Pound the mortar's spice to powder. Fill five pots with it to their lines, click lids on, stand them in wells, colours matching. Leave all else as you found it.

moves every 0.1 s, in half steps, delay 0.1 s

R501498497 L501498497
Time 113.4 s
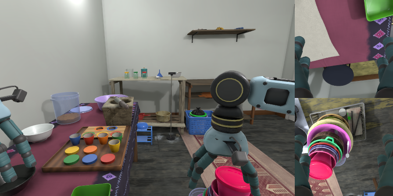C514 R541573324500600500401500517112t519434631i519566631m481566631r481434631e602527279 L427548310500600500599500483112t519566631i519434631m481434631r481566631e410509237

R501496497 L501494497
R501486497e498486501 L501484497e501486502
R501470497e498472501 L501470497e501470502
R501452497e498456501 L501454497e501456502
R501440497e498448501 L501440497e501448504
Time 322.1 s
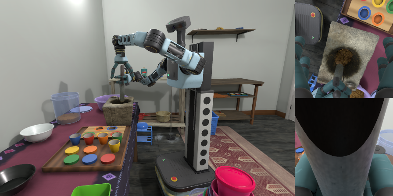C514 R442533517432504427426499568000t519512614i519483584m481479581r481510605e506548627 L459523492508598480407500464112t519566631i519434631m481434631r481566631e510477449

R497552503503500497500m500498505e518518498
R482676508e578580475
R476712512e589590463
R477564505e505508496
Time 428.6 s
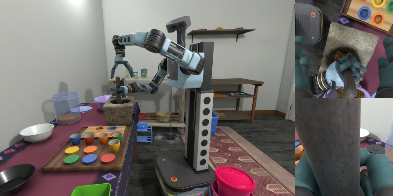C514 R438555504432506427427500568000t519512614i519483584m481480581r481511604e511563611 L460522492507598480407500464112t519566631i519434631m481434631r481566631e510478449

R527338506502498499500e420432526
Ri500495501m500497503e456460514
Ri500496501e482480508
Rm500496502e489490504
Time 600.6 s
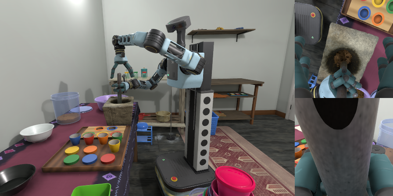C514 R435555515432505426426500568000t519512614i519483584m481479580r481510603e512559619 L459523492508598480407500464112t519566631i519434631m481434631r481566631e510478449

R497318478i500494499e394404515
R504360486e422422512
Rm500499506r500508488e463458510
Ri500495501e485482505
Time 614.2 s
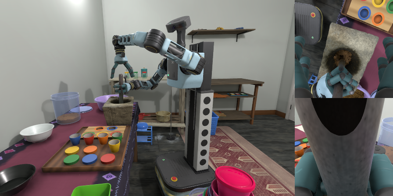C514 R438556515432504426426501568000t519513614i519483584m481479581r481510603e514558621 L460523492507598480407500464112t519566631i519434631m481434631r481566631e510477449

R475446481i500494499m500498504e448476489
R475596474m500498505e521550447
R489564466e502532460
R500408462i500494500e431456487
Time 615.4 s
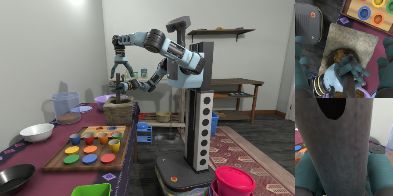C514 R438555502432505427427500568000t519513614i519483584m481480580r481511603e511564610 L460523492508598480407500464112t519566631i519434631m481434631r481566631e510477449

R544444513i500494499m500497504e485476532
R543588516e572532508
R536560526i500495501e547514527
R529402533e459444549
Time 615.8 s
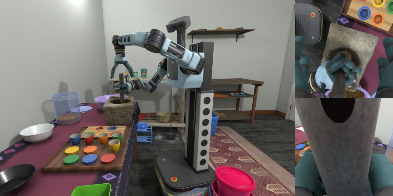C514 R444555504432505427427500568000t519513614i519483584m481480580r481511603e515564613 L459523492508598481407500464112t519566631i519434631m481434631r481566631e510477449

R517438541t500515487i500496501m500497503e475454554
R512586538t500513489e565518519
R504574539e547508529
R496408535t500512490m500496503e450432548
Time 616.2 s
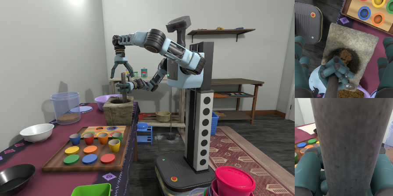C514 R446555510432504426426500568000t519513614i519483584m481480580r481511603e518562618 L459523492508598481407500464112t519566631i519434631m481434631r481566631e510477449

R484414535e441430551
R474564531r500508488e525508507
R478610522e541526497
R476470512e461460517
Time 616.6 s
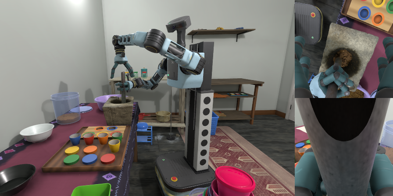C514 R442553515432505426426501568000t519513614i519483584m481479581r481510603e517560622 L459523492508598480407500464112t519566631i519434631m481434631r481566631e510478449

R475378506m500497504e407410532
R462492500504500499500e464482499
R467610494m500498504e529548459
R477530482m500498505e490516474
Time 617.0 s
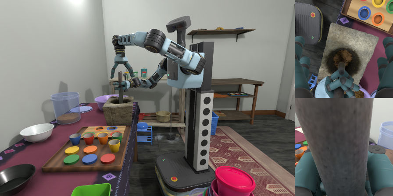C514 R436549515432505427426500568000t519513614i519483584m481479580r481510604e511557622 L459523492508598480407500464112t519566631i519434631m481434631r481566631e510478449

R486378475e422444494
R489416472i500494499e440466490
R490558470m500499506e508534460
R497660470e556578440
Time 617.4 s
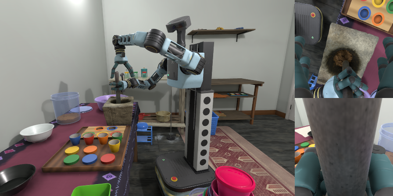C514 R433544512432504427426500568000t519513614i519483584m481479580r481510603e506556618 L459523492508598480407500464112t519566631i519434631m481434631r481566631e510477449

R504514467i500495501e489512472
R516378465i500494499e424444499
R520460464m500499506r500508488e472490486
R529592466e545548458
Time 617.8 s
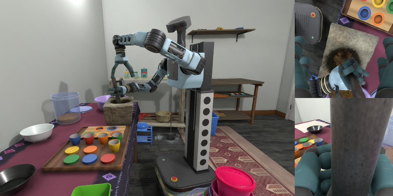C514 R432546506432504427426500568000t519513614i519483584m481480580r481511603e504557613 L459523492508598480407500464112t519566631i519434631m481434631r481566631e510477449

R536530474m500498505e515522482
R545396483e454464506
R543470490m500498504e498496507
R547596495m500497504e568542491
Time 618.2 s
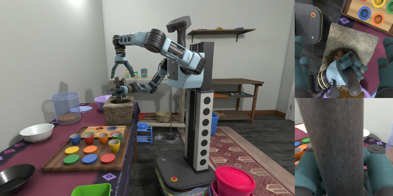C514 R437546502432504427427500568000t519513614i519483584m481480580r481511603e506560611 L460523492508598480407500464112t519566631i519434631m481434631r481566631e510477449

R544530507i500494500e528512514
R541362516i500495501e440440534
R530316515m500497503e407418536
R522370510e429436521
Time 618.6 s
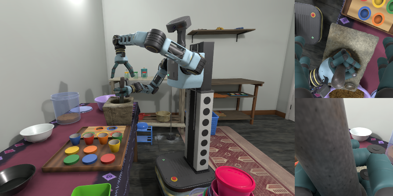C514 R443543503432504427427500568000t519513614i519483584m481480580r481511603e505558614 L460523492508598481407500464112t519566631i519434631m481434631r481566631e510477449

R516448503i500496501e466468511
Rm500496503e482484504
hold
hold
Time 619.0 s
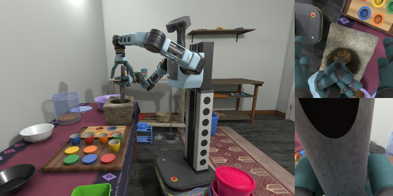C514 R445533504432504426426500568000t519513614i519483584m481480580r481511603e502555615 L460523492508598480407500464112t519566631i519434631m481434631r481566631e510477449

R507624515e573544512
R516730531e647582505
R522626535e582532532
R523424532e464446545
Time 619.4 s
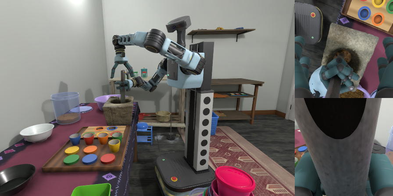C514 R445554507432504427426500568000t519513614i519483584m481480580r481510603e517564616 L460523492508598481407500464112t519566631i519434631m481434631r481566631e510477449

R512450524e467458540
R506590517e549520501
R503566516m500497503e528508514
R504404518e440438534
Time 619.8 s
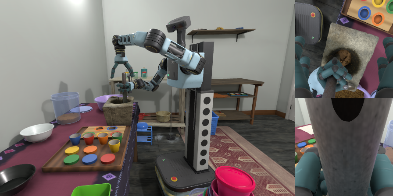C514 R446554511432504426426500568000t519513614i519483584m481479580r481510603e519562619 L460523492508598480407500464112t519566631i519434631m481434631r481566631e510477449

R499428521m500497504r500508488e450446539
R498578520e540518500
R493600517e542522501
R484444516m500498505e452448526
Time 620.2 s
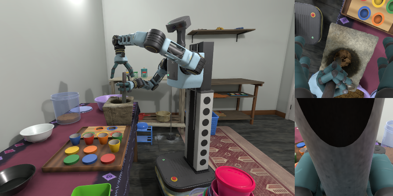C514 R445554514432504426426500568000t519513614i519483584m481479581r481510604e519561621 L459523492508598480407500464112t519566631i519434631m481434631r481566631e510477449

R473396519m500498505e415416542
R458528520m500499506r500508488e487492506
R466608517r500508488e536536480
R477494507e482484504
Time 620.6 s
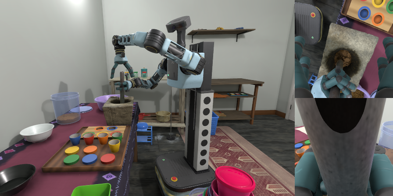C514 R439551516432505426426500568000t519513614i519483584m481479581r481510604e515558622 L459523492508598480407500464112t519566631i519434631m481434631r481566631e510478449

R489386504m500500507e429426527
R487482498i500494499e474482504
R490614495e538546467
R493546490i500494500r500508488e500514487
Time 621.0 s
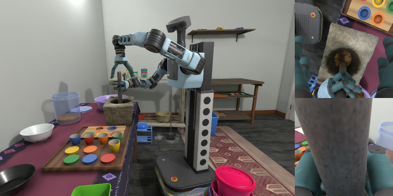C514 R436548516432504426426500568000t519513614i519483584m481480581r481510603e512557622 L459523492508598480407500464112t519566631i519434631m481434631r481566631e510478449

R496386489e427430515
R492444488i500494499m500499506e448462508
R489592487e526542464
R496570487i500495501r500508488e510526480
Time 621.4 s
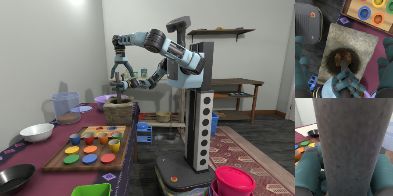C514 R433546515432504427427500568000t519513614i519483584m481480580r481511603e508556620 L459523492508598480407500464112t519566631i519434631m481434631r481566631e510478449

R501408489e441440513
R502430493i500494499m500498505e451452516
R501580491e533538473
R505582488m500498504e530540476
